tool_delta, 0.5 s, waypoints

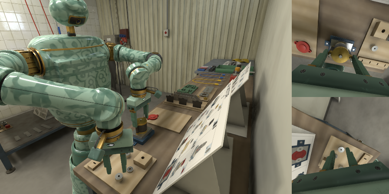R -105 356 321, 0 100 0, -100 0 -9, 34. L -40 342 566, 0 100 0, -56 0 -83, 74. Base. Camera 433, -2 38 93, 100 5 0

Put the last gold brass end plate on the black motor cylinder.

R500500500 L500500502500500500515 B500500500
